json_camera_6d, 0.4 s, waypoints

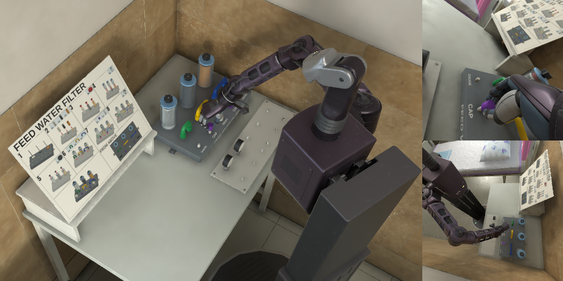R -2 -55 1790, -7 57 82, -94 23 -24, 15, tips 12 25 104, 20 52 105, 5 53 105, -9 36 48, -18 35 43. Base. Camera 1475, 7 -60 -80
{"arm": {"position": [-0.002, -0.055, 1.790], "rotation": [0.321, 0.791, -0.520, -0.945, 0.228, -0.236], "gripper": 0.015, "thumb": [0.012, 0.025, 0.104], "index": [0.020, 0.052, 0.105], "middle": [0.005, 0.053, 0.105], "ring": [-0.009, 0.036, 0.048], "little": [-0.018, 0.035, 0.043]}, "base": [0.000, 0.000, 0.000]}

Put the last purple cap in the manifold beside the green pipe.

{"arm": {"position": [-0.004, -0.040, 1.808], "rotation": [0.319, 0.804, -0.502, -0.945, 0.231, -0.231], "gripper": 0.000, "thumb": [0.013, 0.034, 0.102], "index": [0.019, 0.048, 0.104], "middle": [0.005, 0.048, 0.103], "ring": [-0.009, 0.036, 0.047], "little": [-0.018, 0.034, 0.044]}, "base": [0.000, 0.000, 0.000]}
